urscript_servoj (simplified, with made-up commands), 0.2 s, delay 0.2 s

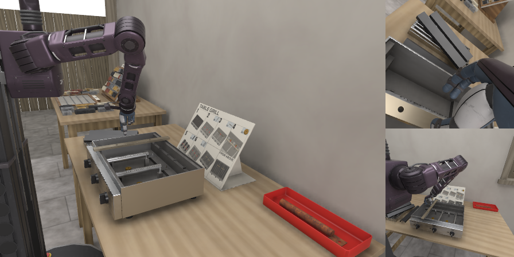R joints 108 21 -147 123 10 -7 73, 344 -2 172, 0 0 -100, 0 100 0, 37, tips 13 14 104, 20 64 106, 5 64 106, -8 34 55, -18 33 50. Torso joints 782. Base. Camera 275 -1115 537, 31 90 -31, 95 -31 3
servoj([1.8792, 0.3724, -2.5609, 2.1491, 0.1785, -0.1213, 1.2740])
rq_move(138)
set_thumb([0.013, 0.014, 0.104])
set_index([0.020, 0.064, 0.106])
set_middle([0.005, 0.064, 0.106])
set_ring([-0.008, 0.034, 0.055])
set_little([-0.018, 0.033, 0.050])
set_torso([0.782])
set_base([0.000, 0.000, 0.0000])

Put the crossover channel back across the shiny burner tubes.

servoj([1.8796, 0.3666, -2.5584, 2.1517, 0.1813, -0.1276, 1.2766])
rq_move(137)
set_thumb([0.013, 0.015, 0.104])
set_middle([0.005, 0.065, 0.106])
set_base([0.035, -0.061, 0.1780])
